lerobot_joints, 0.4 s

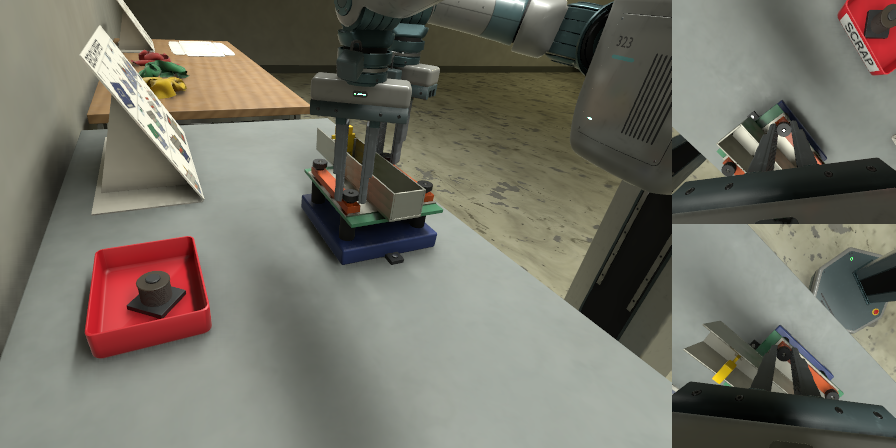R joints 99 33 -94 120 -83 87 -142, 502 -112 911, 0 0 -100, -75 66 0, 25. L joints 113 17 -116 96 111 -70 144, 604 46 911, 0 0 -100, 96 -28 0, 24. Torso joints 613. Base. Camera 736 569 1175, -18 -84 -51, -98 17 7
{"right_j1.pos": 99.1, "right_j2.pos": 33.0, "right_j3.pos": -94.0, "right_j4.pos": 119.9, "right_j5.pos": -83.4, "right_j6.pos": 86.9, "right_j7.pos": -142.1, "right_grip.pos": 19, "left_j1.pos": 112.6, "left_j2.pos": 17.1, "left_j3.pos": -116.0, "left_j4.pos": 95.9, "left_j5.pos": 110.7, "left_j6.pos": -70.1, "left_j7.pos": 144.1, "left_grip.pos": 19, "t1.pos": 612.6, "forward.pos": 0.0, "left.pos": 0.0, "turn_left.pos": 0.0}

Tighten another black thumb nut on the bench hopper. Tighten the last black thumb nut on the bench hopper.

{"right_j1.pos": 101.2, "right_j2.pos": 32.8, "right_j3.pos": -97.1, "right_j4.pos": 119.7, "right_j5.pos": -82.5, "right_j6.pos": 84.5, "right_j7.pos": -80.2, "right_grip.pos": 11, "left_j1.pos": 108.1, "left_j2.pos": 18.8, "left_j3.pos": -109.6, "left_j4.pos": 95.8, "left_j5.pos": 106.1, "left_j6.pos": -75.4, "left_j7.pos": 83.8, "left_grip.pos": 11, "t1.pos": 613.6, "forward.pos": 0.1, "left.pos": 0.1, "turn_left.pos": 0.0}
